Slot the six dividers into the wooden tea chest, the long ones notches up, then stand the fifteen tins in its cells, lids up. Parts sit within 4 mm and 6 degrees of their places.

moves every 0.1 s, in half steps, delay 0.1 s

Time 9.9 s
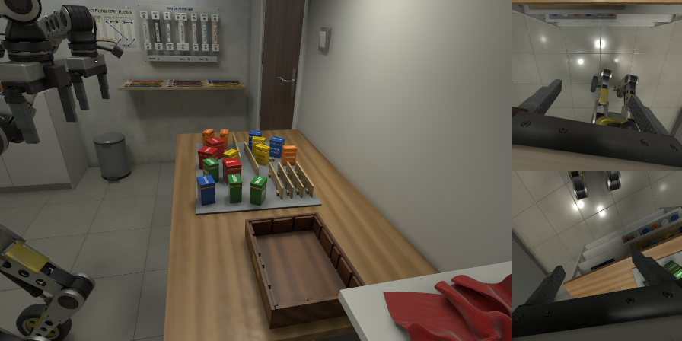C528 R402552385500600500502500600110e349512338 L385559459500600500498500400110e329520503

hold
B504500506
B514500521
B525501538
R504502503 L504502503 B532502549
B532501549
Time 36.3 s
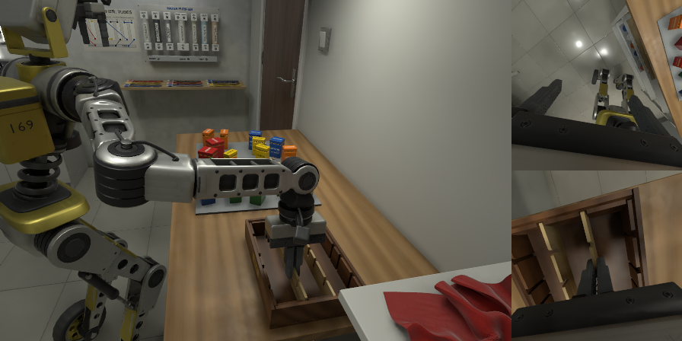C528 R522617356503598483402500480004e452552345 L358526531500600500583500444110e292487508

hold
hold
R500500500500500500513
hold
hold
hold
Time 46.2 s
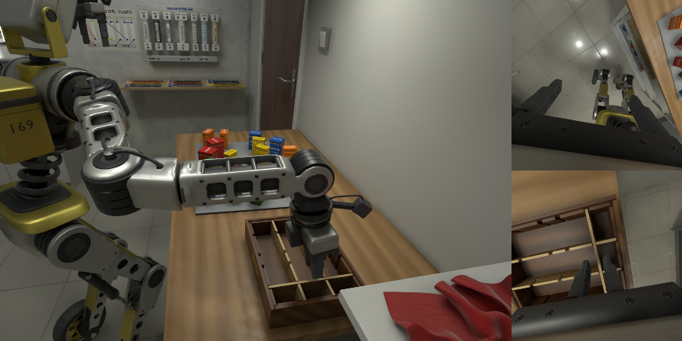C528 R531602350517598504521500402021e449555344 L358526531500600500583500444110e292487508

R509462608498458501500e526492514
R508484626498452501500e536496521
R508496631500450500500e540494525
R508502631501448502500e545488530
R508500631501448502500e554488539
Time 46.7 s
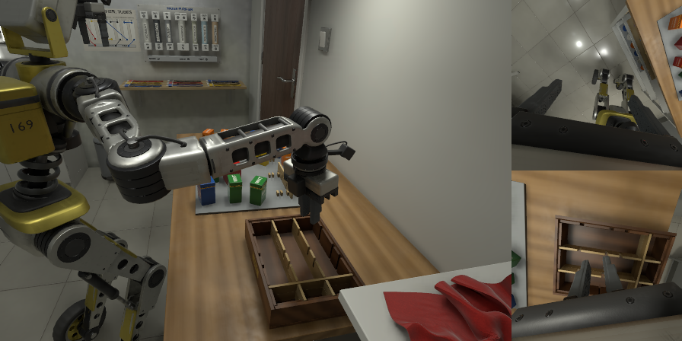C528 R533595384514599510562500422021e460551350 L358526531500600500583500444110e292487508

R508500631500450500500
R508498631502450499500
R507500629502448499500
R507500629502448499500
R507500629500450500500
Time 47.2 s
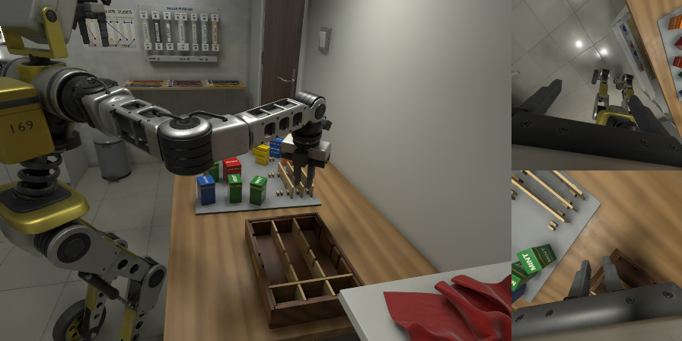C528 R535595419507598516592500460021e475546365 L358526531500600500583500444110e292487508

R507500629500450500500
R507500629500450500500
R508502626502452499500e541478602
R508506622502452499500
R505514597500462500500
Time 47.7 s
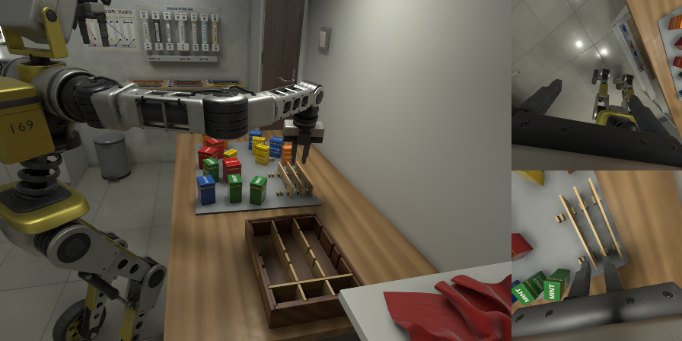C528 R536596451500599517600500501021e486541386 L358526531500600500583500444110e292487508

R503528558500476500500
R503524525502490499500
R502510508
R501502502
R500500500
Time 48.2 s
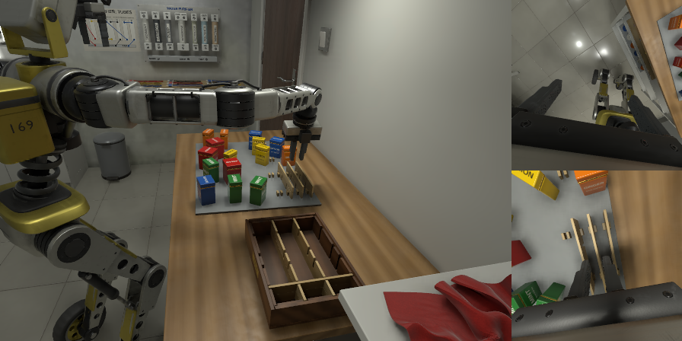C528 R537600462497598517599500517021e489541400 L358526531500600500583500444110e292487508

hold
R499502498
R500504496
R502508495
R502510495
R500516496
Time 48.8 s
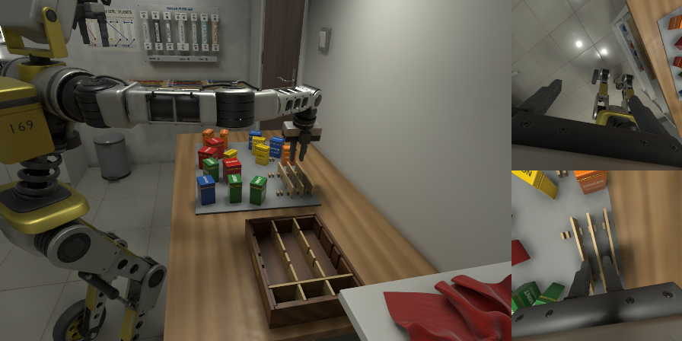C528 R537601462497598517599500516021e489542400 L358526531500600500583500444110e292487508

R498528496
R499544498
R502558499
R500560500
R500550500
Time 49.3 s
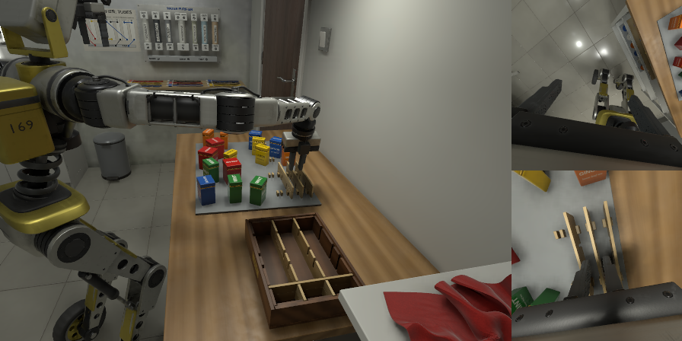C528 R537612461497598517599500516021e489546401 L358526531500600500583500444110e292487508

R500532500
R500516500
R500504500500500500479
hold
hold
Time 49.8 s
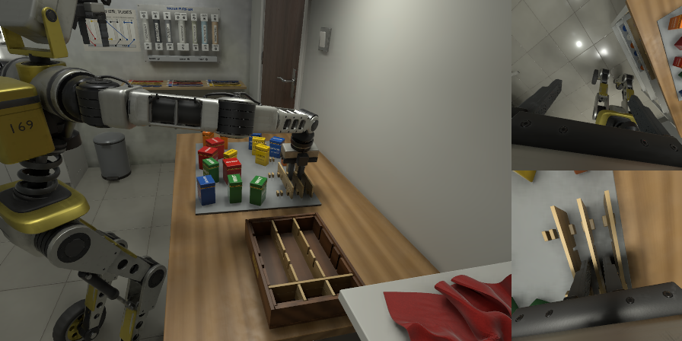C528 R537618461497598517599500516021e489547402 L358526531500600500583500444110e292487508

hold
hold
hold
hold
hold
R500490500
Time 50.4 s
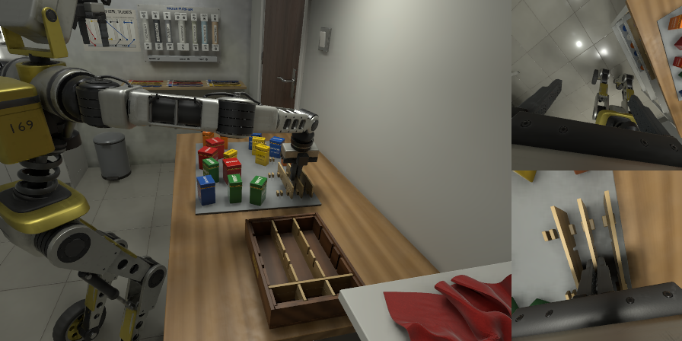C528 R537618461497598517599500516004e489547402 L358526531500600500583500444110e292487508

R500474500
R500444500
R500410500
R503394488500506500500
R506400462500516500500
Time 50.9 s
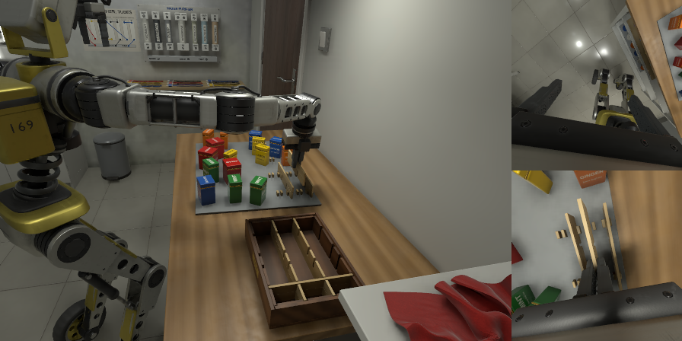C528 R537603461497598518599500516004e489544399 L358526531500600500583500444110e292487508

R510430427501530502500
R515468396503544501500
R518492379503554501500
R519500374503556501500
R512500375502554499500
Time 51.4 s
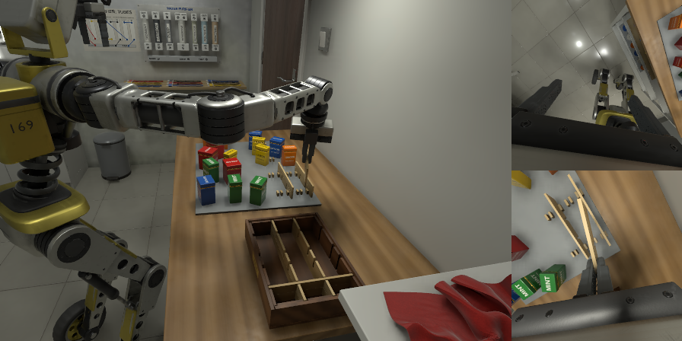C528 R541591436504598519598500479004e484542382 L358526531500600500583500444110e292487508

R505500374503556496500
R498500373504556498500e447524423
R489500373502556499500e444530431
R482500376502556499500e439532436
R471502377501556497500e434528438
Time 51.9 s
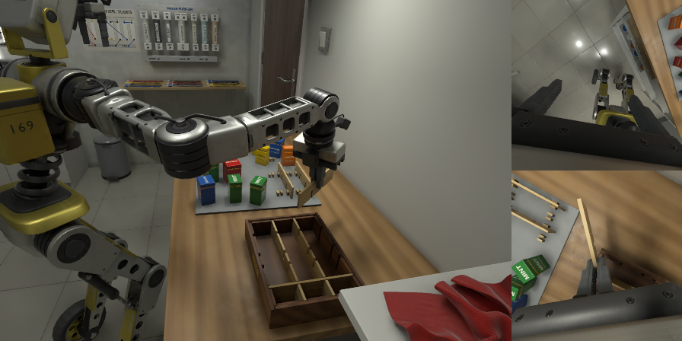C528 R540591398516597516570500428004e468550357 L358526531500600500583500444110e292487508

R465502377501554497500e429526443
R460500377501554497500e428524450
R460512386502552499500e430520458
R463534398502546499500e434522467
R473546424499534498500e450522479
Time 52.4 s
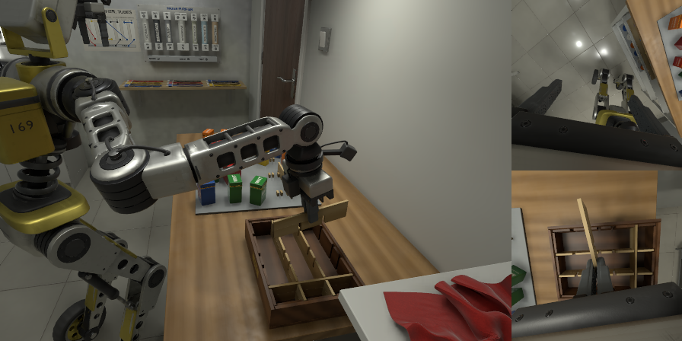C528 R530594367525597508528501404004e449556344 L358526531500600500583500444110e292487508

R487546462499518498500
R498534490
hold
hold
R500500500
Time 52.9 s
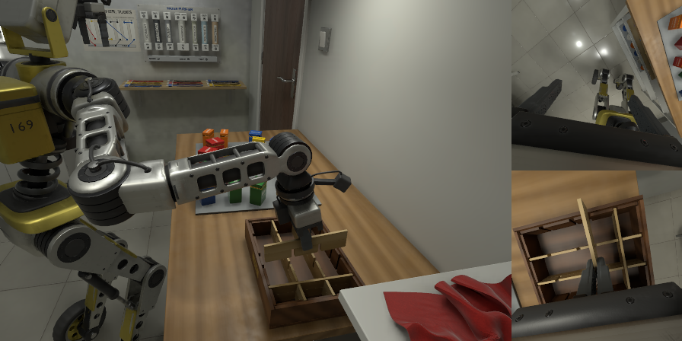C528 R529601362526596505520500402004e445558342 L358526531500600500583500444110e292487508

R500500500
R500512500
R500530500
R496536500
R491522500499500503500
R491510500498500505500
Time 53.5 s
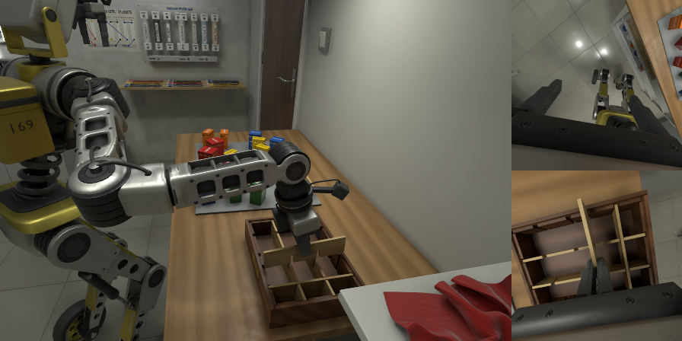C528 R528607362526597505520500402004e444559342 L358526531500600500583500444110e292487508

R497508499498500510500
R500516500498502514500
R500526500499500512500
R500532500499500507500e512508507
R500536500
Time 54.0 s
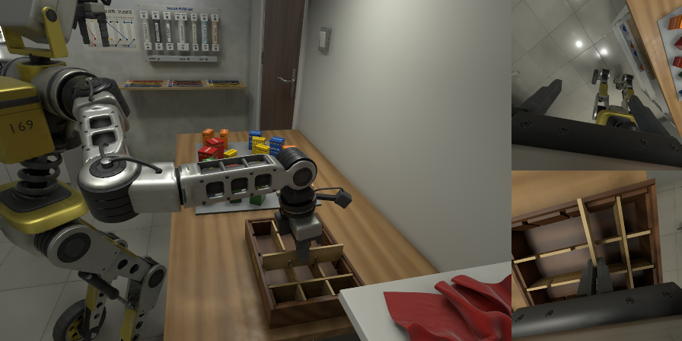C528 R528611362518598504520500402004e447558343 L358526531500600500583500444110e292487508

R500532500
R500522500
R500512500
hold
hold
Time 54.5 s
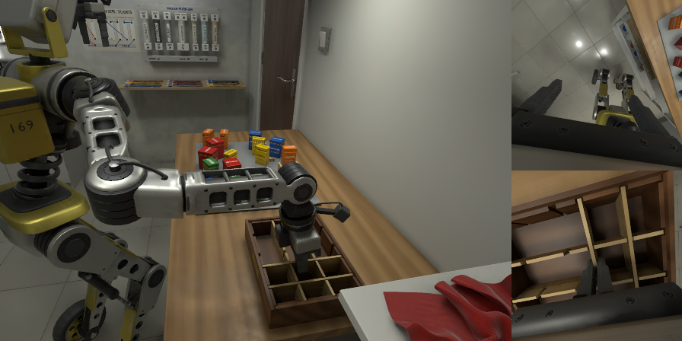C528 R528618362517599503520500402004e448560344 L358526531500600500583500444110e292487508

R500500500500500500513
hold
hold
hold
R500496500
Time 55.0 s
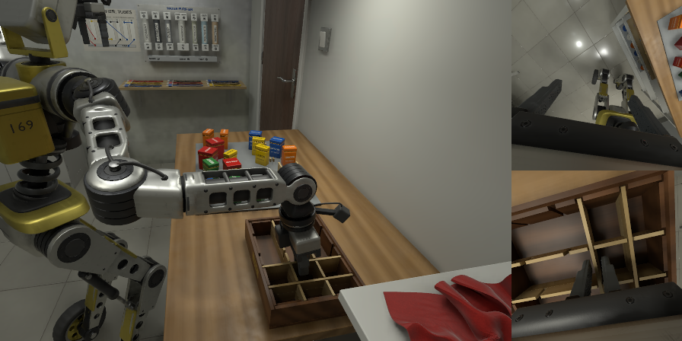C528 R528618362517598503520500402017e448560344 L358526531500600500583500444110e292487508

R500482500
R501460502500500500504
R501426502e499490498
R500402509500496500500e507488501
R501414546501478497500
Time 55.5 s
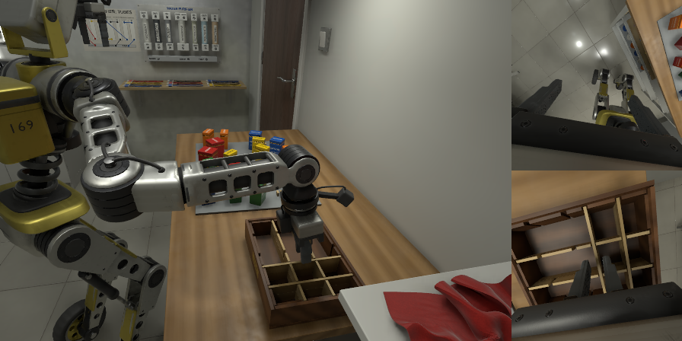C528 R528606362517598503520500402021e448558344 L358526531500600500583500444110e292487508

R504442589500460496500
R505472615502448495500
R504492626503444496500e536494521
R504500631505442496500e544498528
R505500633505440496500e548490533
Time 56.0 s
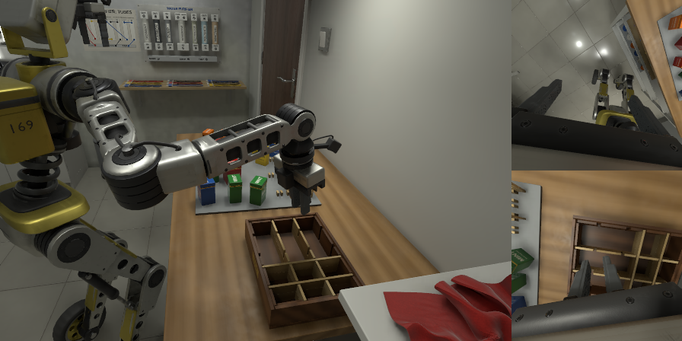C528 R529595392518597514562500422021e458554349 L358526531500600500583500444110e292487508

R502500632505440496500e554482539
R501500630506442495500e553482543
R501498630507442497500
R501498630508442498500
R501500630508442498500
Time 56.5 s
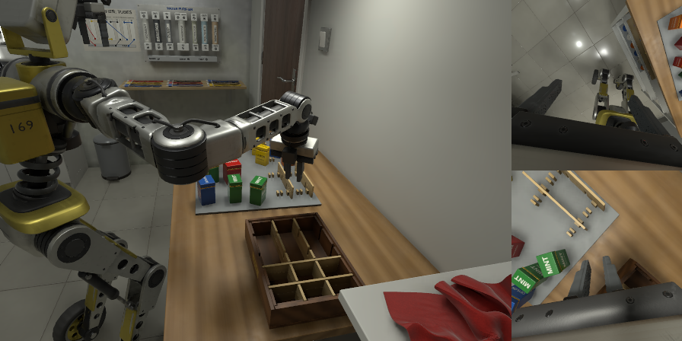C528 R529595428509596527594500467021e473548362 L358526531500600500583500444110e292487508

R500500628508442498500
R500504623508444498500
R500512613506450499500
R501520577504466500500
R501524539502482499500
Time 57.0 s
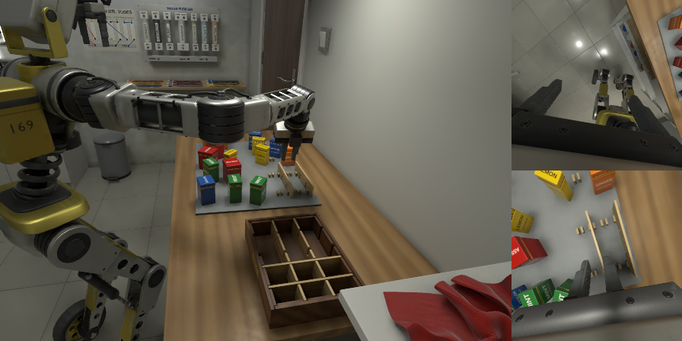C528 R529597457496594533599500512021e484542381 L358526531500600500583500444110e292487508

R501518513502492499500
hold
R500500500
hold
R500500500
R502510499
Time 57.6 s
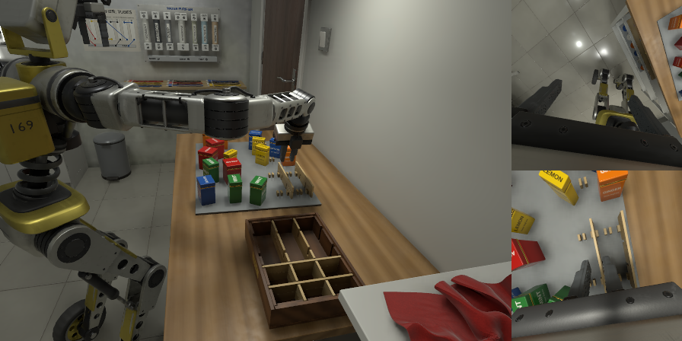C528 R529600460494594534599500517021e486542386 L358526531500600500583500444110e292487508

R502524499
R500540500
R500552500
R499556498e500506509
R499554498e501504511
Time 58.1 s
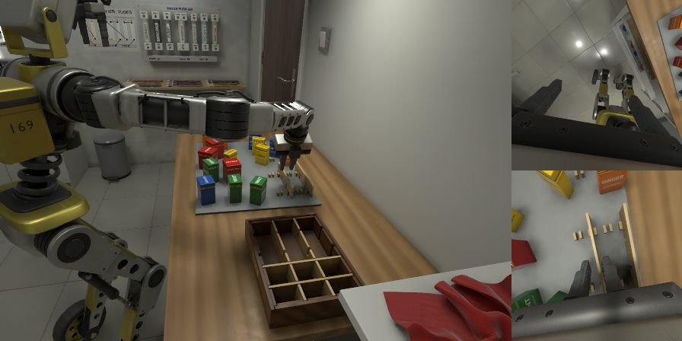C528 R529611460494594533599500517021e487543388 L358526531500600500583500444110e292487508

R502542499
R500530500
R498516501
R500506500500500500479
R500502500
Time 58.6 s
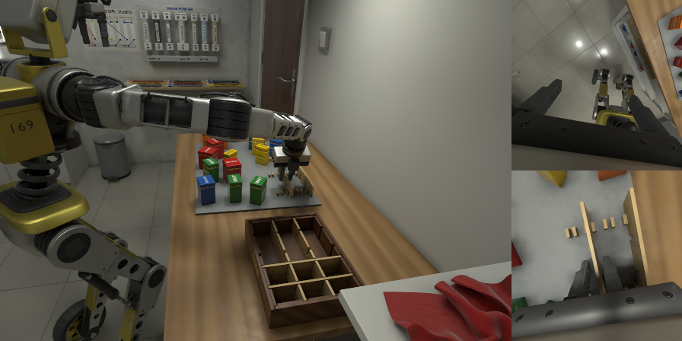C528 R529618460494594534599500517011e487545389 L358526531500600500583500444110e292487508

hold
hold
R500498500
R500480500
R500456500
R500420500
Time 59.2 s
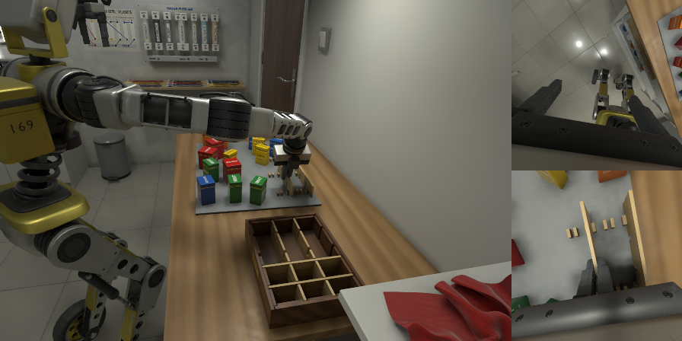C528 R529614460494594534599500517004e487544388 L358526531500600500583500444110e292487508

R500394496500502500500
R500396467502518499500
R498418435503534501500
R498454402503548501500
R497486384503558501500
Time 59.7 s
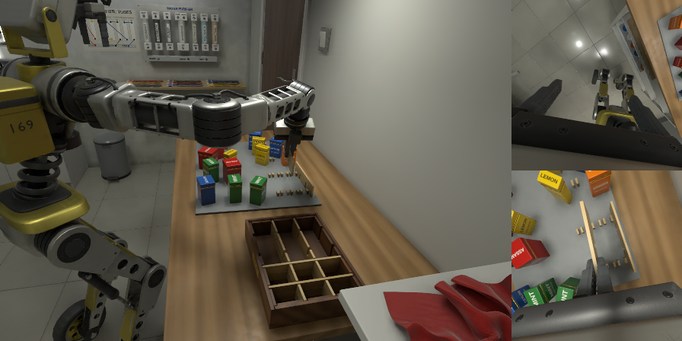C528 R529591447502593536600500494004e480544373 L358526531500600500583500444110e292487508

R497500376503562501500e433544408
R497500376504562498500e430548420
R497502376504562498500
R497500376502562499500
R496502374502562499500e429530452
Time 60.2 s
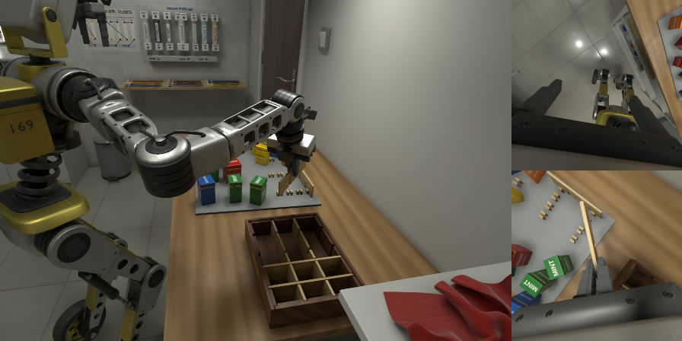C528 R528591416522592532583500444004e464553354 L358526531500600500583500444110e292487508

R496500374501562497500e427526457
R497500371501562497500e430522464
R495504372501560497500e436518472
R495522381501558497500e442518479
R496540396501550497500e449516484
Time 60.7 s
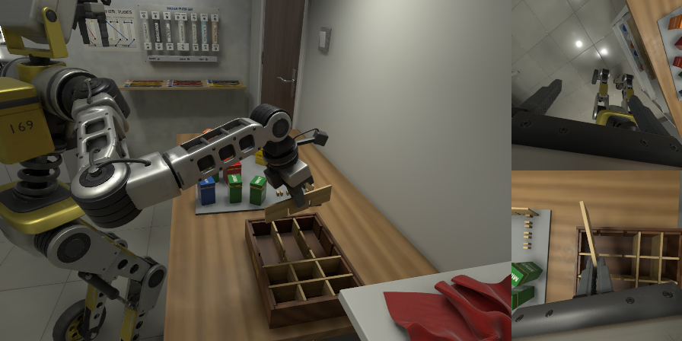C528 R527592379539591514534500406004e442561342 L358526531500600500583500444110e292487508

R498548435499532498500e464512490
R499544474500514500500e483510497
R500528496
hold
R500500500
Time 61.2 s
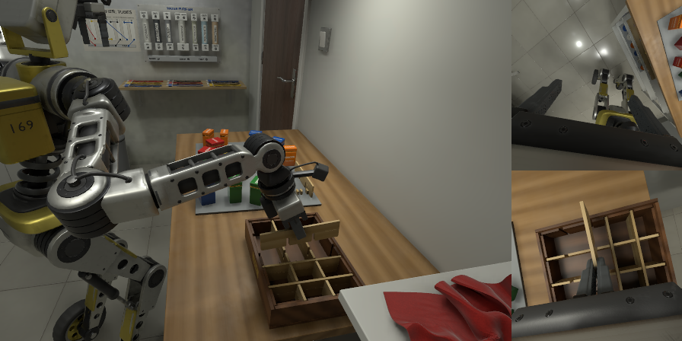C528 R527601370541591508519500402004e437563341 L358526531500600500583500444110e292487508

hold
R500502500
R498520501
R498538501
R494530501
R491514500499500503500
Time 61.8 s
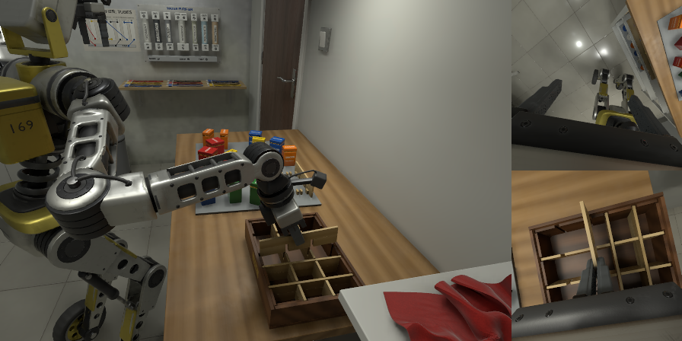C528 R526607370541591508520500402004e436564340 L358526531500600500583500444110e292487508

R495508498499500507500
R497512499497500512500
R500522500497500512500e520498506
R500532500498500510500e517506508
R500536500
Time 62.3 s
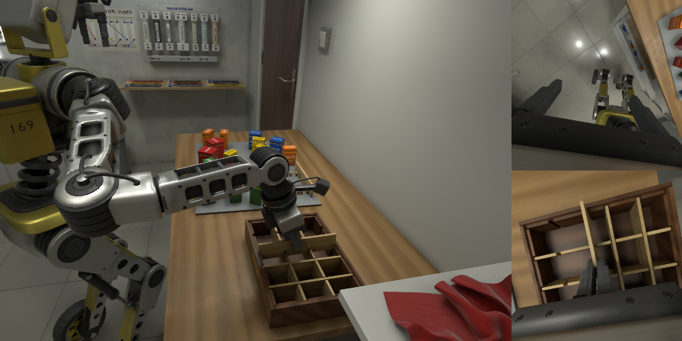C528 R526610370535593507520500402004e439563341 L358526531500600500583500444110e292487508

R500536500
R499528498
R500516500
R498506501
hold
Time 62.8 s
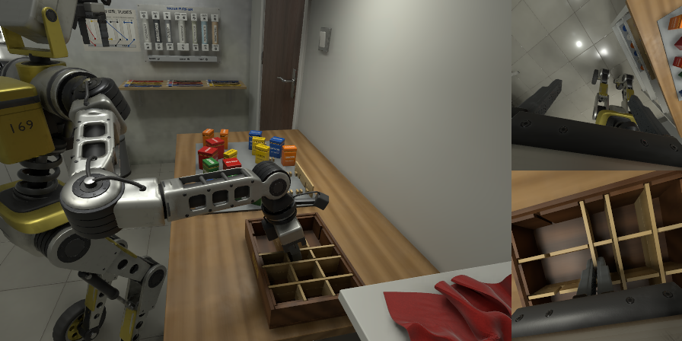C528 R526617370534594507520500402004e440565342 L358526531500600500583500444110e292487508

hold
R499502498500500500513
hold
R500500500
hold
R500496500
R500482500
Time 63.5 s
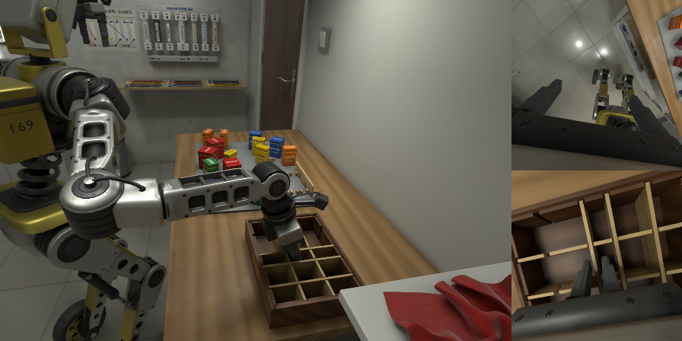C528 R526618370534594507520500402017e440565342 L358526531500600500583500444110e292487508

R500460500500500500504e502494499
R501426502e506490499
R502404508500496500500e515480500
R510414544500480500500e534474506
R519440584500462500500e552478518
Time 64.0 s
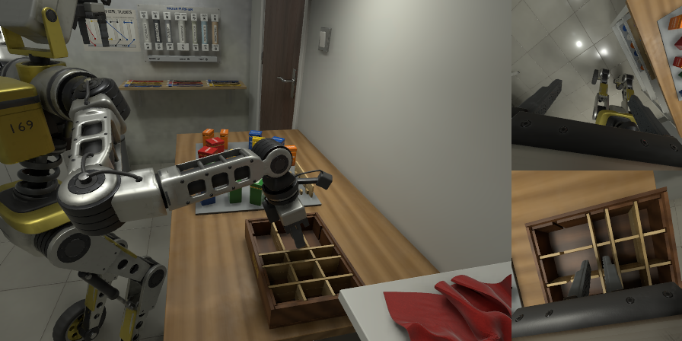C528 R526601371534594508523500403021e443560342 L358526531500600500583500444110e292487508

R527470609498450501500e563482526
R527490620500442500500e572482535
R527500624501440502500e571476539
R527500624500442500500e576476550
R525500625500442500500
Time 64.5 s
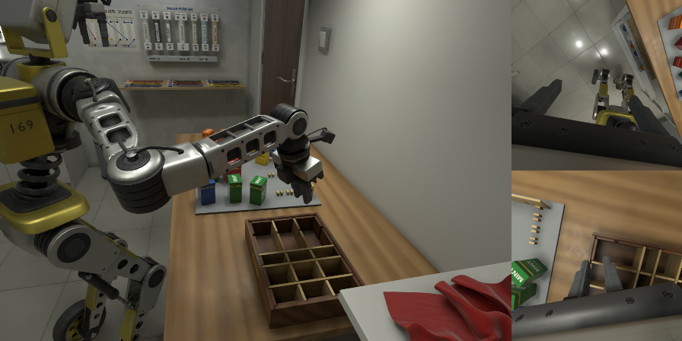C528 R533595402525594522567500426021e462555352 L358526531500600500583500444110e292487508

R524500623502442499500
R525500621502442499500
R525500621500440500500
R526500622500440500500
R525502621502442499500
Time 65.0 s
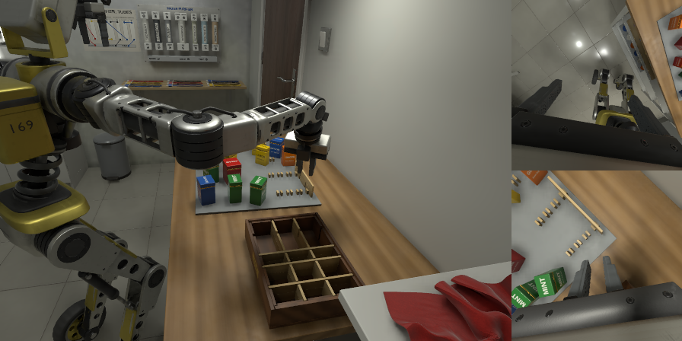C528 R539595432511594532594500467021e478545369 L358526531500600500583500444110e292487508

R523504615502444499500
R520510605499448498500
R514520573499464498500
R507526539502482499500
R505518511502494499500
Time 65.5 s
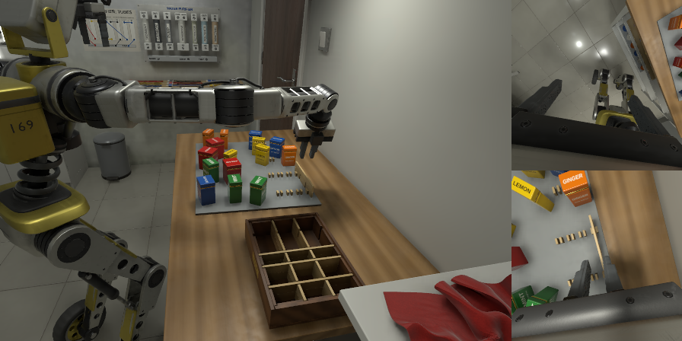C528 R544597461495594533599500514021e489540400 L358526531500600500583500444110e291487508

hold
R500500500
hold
R502502499
R502512499e500496504
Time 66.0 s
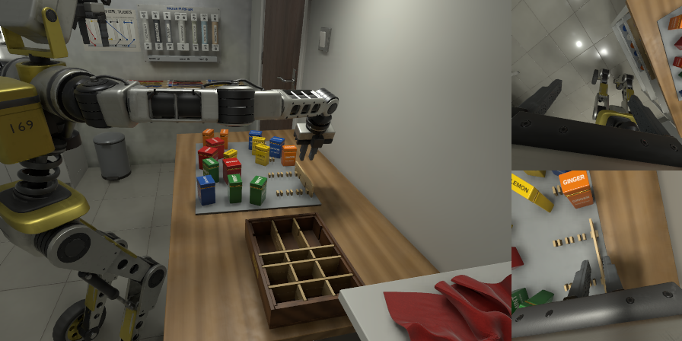C528 R545600463494594534599500517021e489541403 L358526531500600500583500444110e292487508

R500524500
R500538500
R500552500
R500556500
R500554500
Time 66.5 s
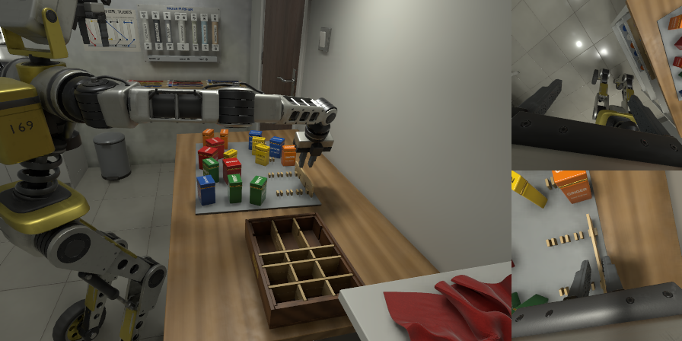C528 R545608463494594534599500517021e490543404 L358526531500600500583500444110e292488508

R500544500
R500530500
R499516498
R500506500500500500479
R500502500
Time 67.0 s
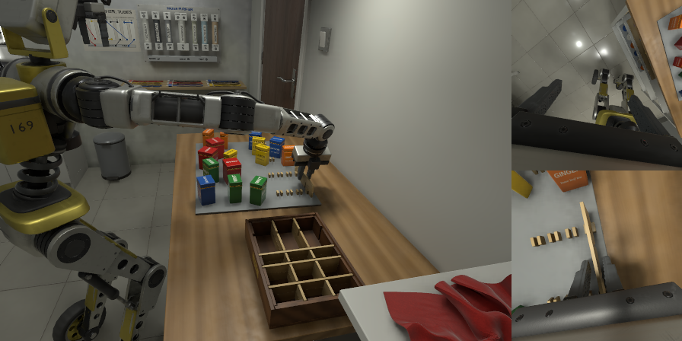C528 R545618463494594534599500517021e490548406 L358526531500600500583500444110e292488508

hold
hold
R500498500
R500482500
R500456500
R500418500
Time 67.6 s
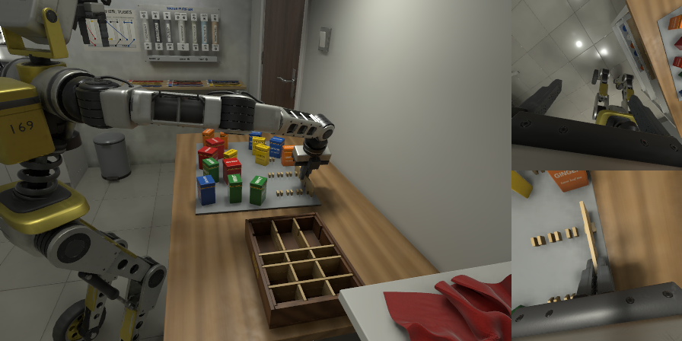C528 R545617463494594534599500517004e490547406 L358526531500600500583500444110e292488508

R500392496500502500500
R501396469500516500500
R501418436503534501500
R502456409503548501500
R501486394503556501500
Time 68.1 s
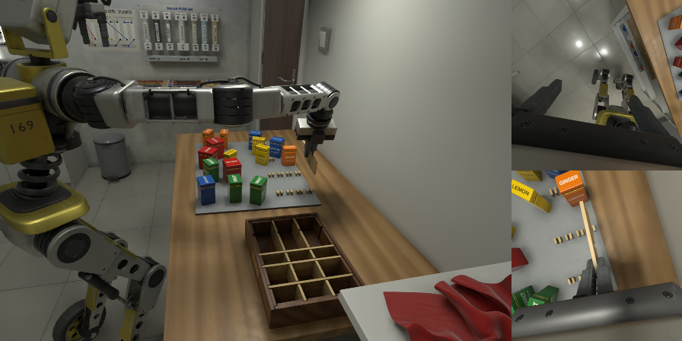C528 R545591453501594535600499499004e486539388 L358526531500600500583500444110e292488508

R499500388504562500500
R493500386504562500500
R485500388504562498500
R476500392502562499500e436548420
R464500395502562499500e428550426
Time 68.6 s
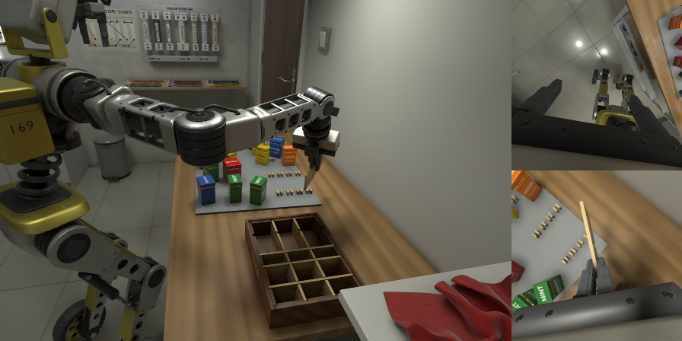C528 R543591423522592532583500445004e472550361 L358526531500600500583500444110e292487508

R454500398502562499500e423552434
R444500398502562499500
R439504403501562497500
R439522407501558497500e413532457
R447540419502550499500e421532468
